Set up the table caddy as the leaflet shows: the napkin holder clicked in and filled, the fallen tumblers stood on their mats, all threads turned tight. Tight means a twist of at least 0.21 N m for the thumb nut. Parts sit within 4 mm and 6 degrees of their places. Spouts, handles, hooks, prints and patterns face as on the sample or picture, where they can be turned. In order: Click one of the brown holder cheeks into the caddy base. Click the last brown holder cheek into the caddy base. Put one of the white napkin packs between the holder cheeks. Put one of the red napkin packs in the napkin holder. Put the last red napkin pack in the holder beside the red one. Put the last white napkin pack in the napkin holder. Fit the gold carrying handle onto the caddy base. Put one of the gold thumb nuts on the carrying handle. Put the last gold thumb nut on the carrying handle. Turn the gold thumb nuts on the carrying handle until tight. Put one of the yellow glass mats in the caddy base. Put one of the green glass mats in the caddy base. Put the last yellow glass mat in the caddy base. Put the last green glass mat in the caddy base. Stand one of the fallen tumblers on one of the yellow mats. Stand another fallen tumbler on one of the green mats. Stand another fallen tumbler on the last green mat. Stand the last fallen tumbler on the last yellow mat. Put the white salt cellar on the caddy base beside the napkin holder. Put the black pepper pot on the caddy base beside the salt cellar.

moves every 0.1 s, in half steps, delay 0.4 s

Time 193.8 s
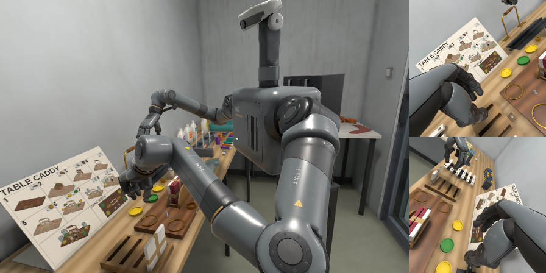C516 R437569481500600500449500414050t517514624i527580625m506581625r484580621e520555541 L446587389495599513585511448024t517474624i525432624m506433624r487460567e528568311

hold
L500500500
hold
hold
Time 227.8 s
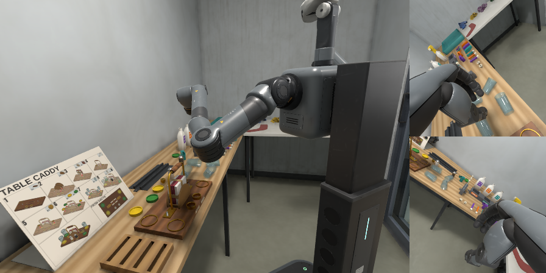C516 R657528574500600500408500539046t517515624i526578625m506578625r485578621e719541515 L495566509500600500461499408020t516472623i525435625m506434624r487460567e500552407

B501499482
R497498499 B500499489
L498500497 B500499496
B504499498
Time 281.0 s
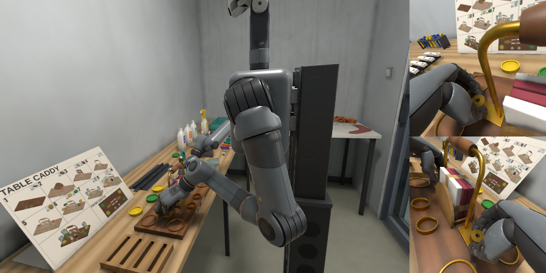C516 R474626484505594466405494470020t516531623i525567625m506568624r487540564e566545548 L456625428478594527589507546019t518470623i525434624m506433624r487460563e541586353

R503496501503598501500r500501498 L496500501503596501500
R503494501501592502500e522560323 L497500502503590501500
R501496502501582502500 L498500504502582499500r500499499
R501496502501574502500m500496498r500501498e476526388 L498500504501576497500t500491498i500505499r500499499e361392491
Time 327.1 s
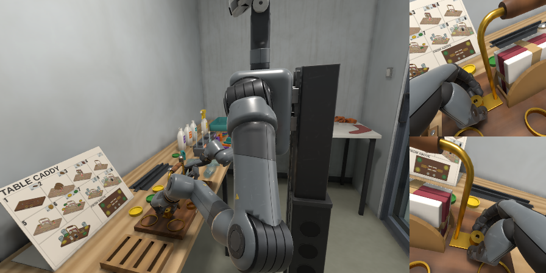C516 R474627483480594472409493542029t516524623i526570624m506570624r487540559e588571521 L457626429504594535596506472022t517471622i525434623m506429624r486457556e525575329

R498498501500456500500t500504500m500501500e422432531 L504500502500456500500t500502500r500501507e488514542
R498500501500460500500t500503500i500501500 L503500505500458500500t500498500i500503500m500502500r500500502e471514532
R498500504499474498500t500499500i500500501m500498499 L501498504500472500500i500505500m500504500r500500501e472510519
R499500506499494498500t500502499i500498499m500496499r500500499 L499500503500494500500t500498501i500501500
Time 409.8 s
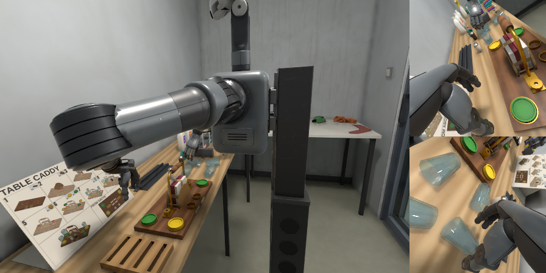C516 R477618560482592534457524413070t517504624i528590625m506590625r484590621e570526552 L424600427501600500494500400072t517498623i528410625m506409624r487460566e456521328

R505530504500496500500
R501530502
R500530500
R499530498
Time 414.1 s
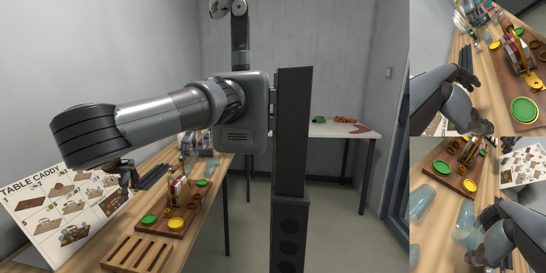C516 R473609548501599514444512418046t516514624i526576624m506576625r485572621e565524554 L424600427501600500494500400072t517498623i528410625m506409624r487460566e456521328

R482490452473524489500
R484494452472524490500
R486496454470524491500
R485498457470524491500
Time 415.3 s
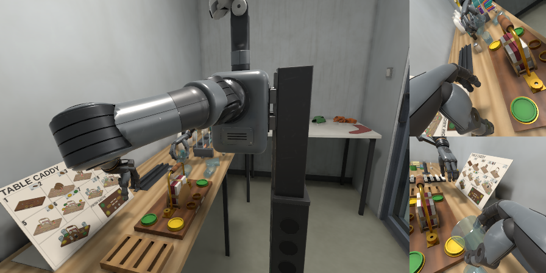C516 R463603517513585449410488458046t517514624i526576624m506576625r485572621e561539552 L423600427501600500494500400072t517498623i528410625m506409624r487460566e456521328

R495508472469522490500
R497508475469520490500
R501510477470520489500
R505512479472522488500
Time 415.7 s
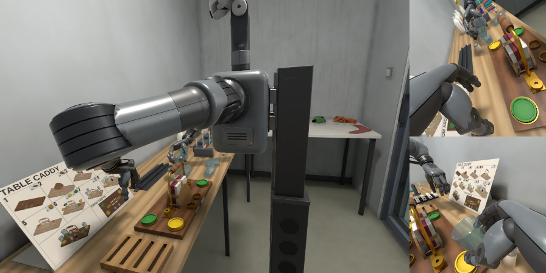C516 R460605508508569428403488478046t517514624i526576624m506576625r485571621e563545549 L424600427501600500494500400072t517498623i528410625m506409624r487460566e456521328

R508514483472520488500
R510516486475518488500e514516485
R507526493484512491500e507516488
R505532497e499520488
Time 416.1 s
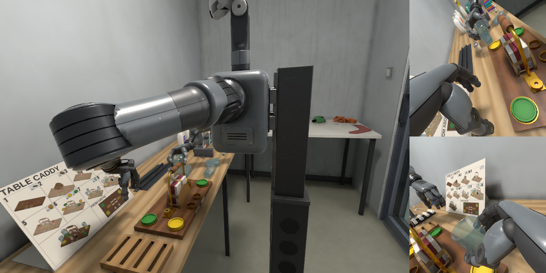C516 R459606502500551414400493496046t517514623i526576624m506576625r485571621e565552545 L423600427501600500494500400072t517498623i528410625m506409624r487460566e456521328

R500522500e497514492
Re496504498
hold
hold
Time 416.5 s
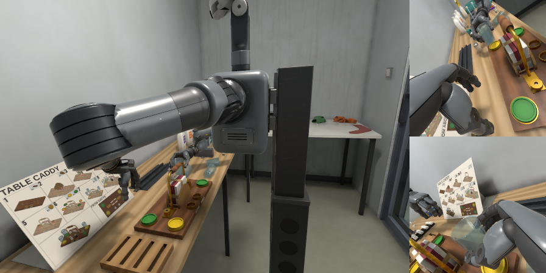C516 R461611500493537407400500507046t517514623i526576624m506576625r485571621e568555542 L424600427501600500494500400072t517498623i528410625m506409624r487460566e456521328

R509508499
R512516499501500502500
R509520499
R503520501
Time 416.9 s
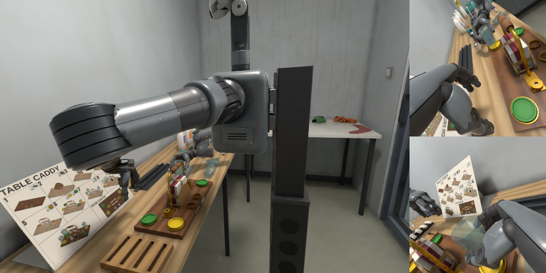C516 R461613500493538408400500507046t517514623i526576624m506576625r485571621e568557541 L423600427501600500494500400072t517498623i528410625m506409624r487460566e456521328

R500518500
R500514500
R500508500
hold
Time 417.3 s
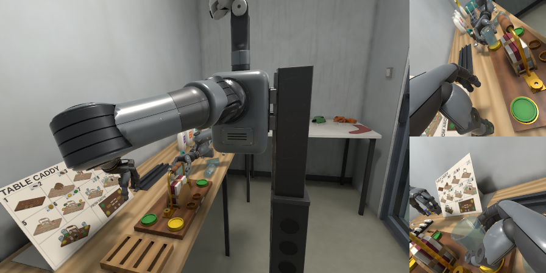C516 R462615500493538408400499507046t517514623i526576624m506576625r485571621e569559540 L424600427501600500494500400072t517498623i528410625m506409624r487460566e456521328

hold
R500502500t500516498i500491499m500495499r500498500
Rt500505500i500497500m500498500r500499500
Rt500499500i500501500m500501500r500501500
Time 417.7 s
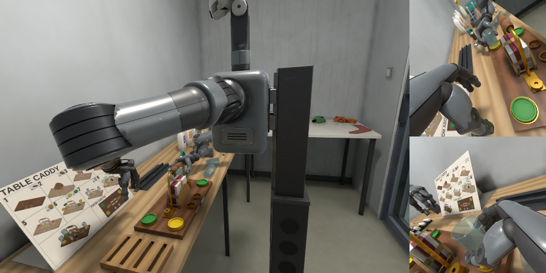C516 R462618499493538408400499507046t517514623i526576624m506576625r485571621e568561538 L424600427501600500494500400072t517498623i528410625m506409624r487460566e456521328

Rt500499500i500501500
Rt500499500i500502500m500502500r500502500
Rt500498500i500502500m500503500r500503500
Rt500495500i501505500m500507500r499508500
Rt500491500i501510500m500511500r499515500
Rt499493500i501509500m500510500r499514500
hold
Rt500499500
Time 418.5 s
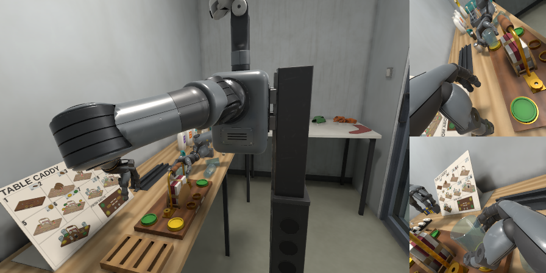C516 R462619500493538408400499507052t518510624i527579625m506579625r485574621e568561538 L424600427501600500494500400072t517498623i528410625m506409624r487460566e456521328

Ri500501500
R501498502t500501500r500501500 L497498499
R502488513 L483490492493500497500
R502476528 L467480487487498495500
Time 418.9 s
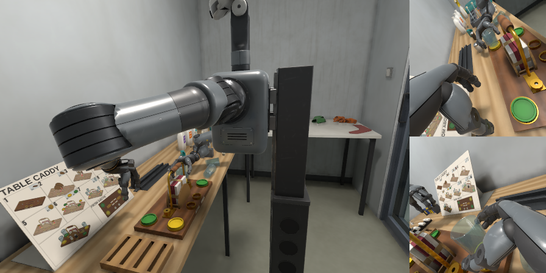C516 R462619499493538408400499507070t517503624i527589625m506590625r484589621e568561538 L424600427501600500494500400072t517498623i528410625m506409624r487460566e456521328

R502470538 L453470477481494496500
R501468540e504474517 L448466463477490499500
R502470535503500501500 L459462441485482503500
R503472529507500500500 L476462422496474508500
R501478516516500501500 L491464409504470509500
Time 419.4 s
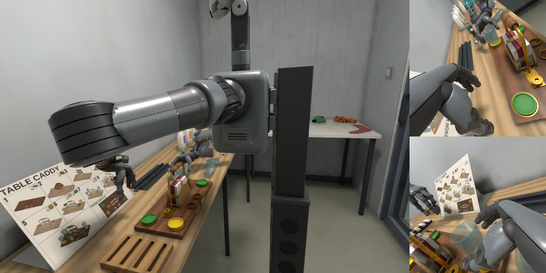C516 R463615503493538408400499507070t517503624i527590625m506590625r484590621e569559539 L419597424503600494496494400072t517498623i528410625m506409624r487460566e455520329

R501486504526500502500 L499464406508468509500
R499492503533500502500 L502470404511468505500
R503494508536500502500 L505474405511468505500
R508494512538500503500 L507478403511472502500
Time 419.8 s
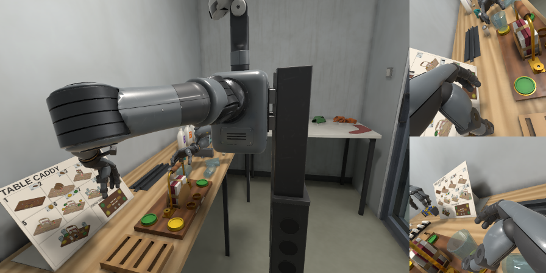C516 R463610511493542409400499507070t517503624i527590625m506590625r484590621e570554543 L411589411502599486511486402072t517498623i528410625m506409624r487460566e458513326

R512494514538500503500 L508482405510476500500
R513496515537500504500e493416525 L507486422507480500500
R512498518534500503500 L506492445504486499500
R510502518528500502500 L501498473
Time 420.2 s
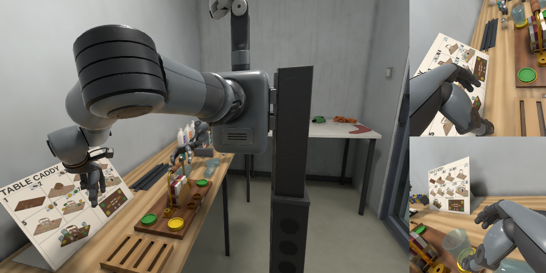C516 R463608512492562422400496507070t517503624i527590625m506590625r484590621e571544547 L412583390500600494534495406072t517498623i528410625m506409624r487460566e476500316

R505504518523502501500 L499500491500498500500
R503506522519504499500e477450509
R503504515514502500500e496478501 Le499502498
R504502502511500502500e518516495
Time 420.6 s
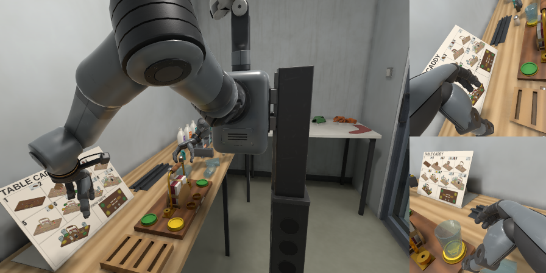C516 R466608517490580441400492505070t517503624i527590625m506590625r484590621e569526552 L413580376500600500546500411072t517498623i528410625m506409624r487460566e489490315

R503504505510502500500e534534489
R502506511512504499500e534542486
R502506513512506499500e533540485
R502508513511506498500e530540484
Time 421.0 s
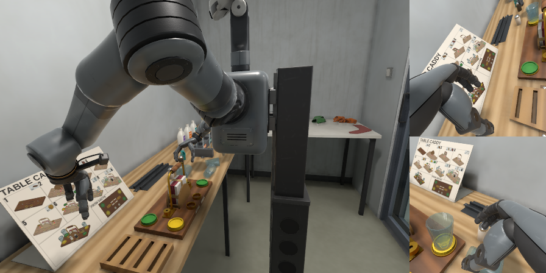C516 R466609520490587451401491506070t517503624i527590625m506590625r484590621e566516554 L413580375500600500547500412072t517498623i528410625m506409624r487460566e490490315

R502510513511506498500
R501514516515508494500
R499520520518512490500
R499524520518516488500
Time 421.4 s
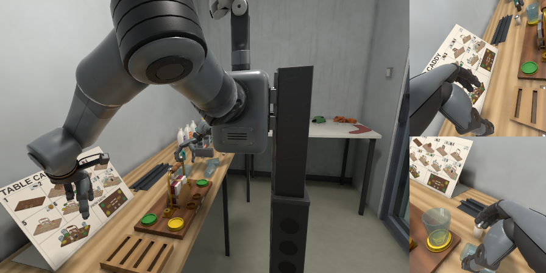C516 R467611523489591459401491508070t517503624i527590625m506590625r484590621e572524551 L413580375500600500546500411072t517498623i528410625m506409624r487460566e489489315

R499524516515514487500
R500514507509508492500
R499506503
hold
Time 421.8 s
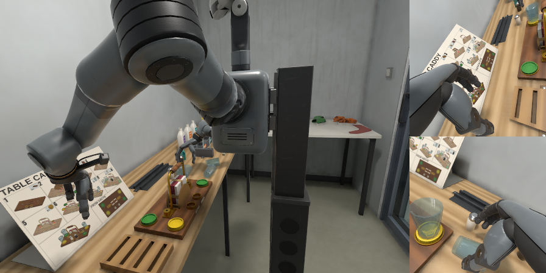C516 R467614527492595470401496514070t517503624i527590625m506590625r484590621e578535547 L413580375500600500546500411072t517498623i528410625m506409624r487460566e489489315

hold
R500514500
R497528499
R496534501
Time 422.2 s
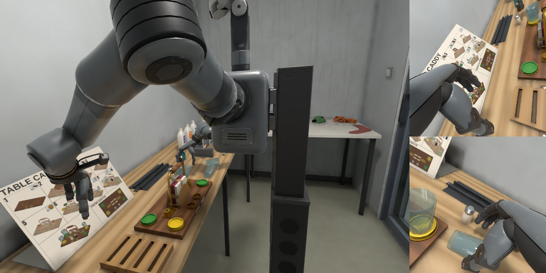C516 R467617529495597476402500520070t517503624i527590625m506590625r484590621e579542544 L413580375500600500546500411072t517498623i528410625m506409624r487460566e489489315

R498532501
R500532500
R500530500
R500530500
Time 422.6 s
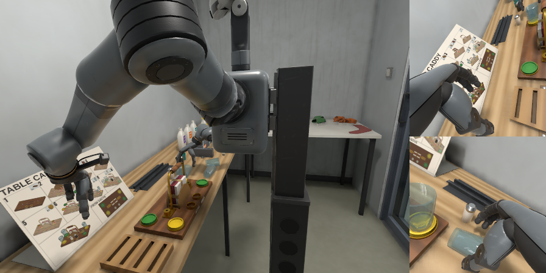C516 R467621528495597476402500520070t517503624i527590625m506590625r484590621e578544543 L413580375500600500546500411072t517498623i528410625m506409624r487460566e489489315

R500526500
hold
R500504500
hold
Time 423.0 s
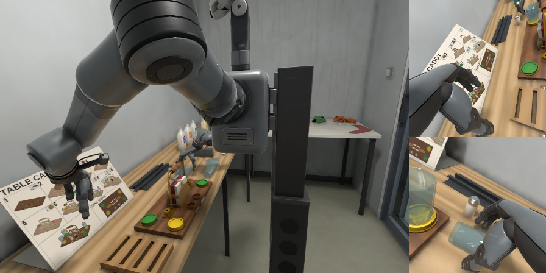C516 R467628529495597476402500519070t517503624i527590625m506590625r484590621e577549542 L413580375500600500546500411072t517498623i528410625m506409624r487460566e489489315

Rt500505500i500495500m500495500r500495500
hold
Ri500495500m500495500r500495500
Rt500504500i500495500m500495500r500495500
Rt500504500i500495500m500495500r500495500
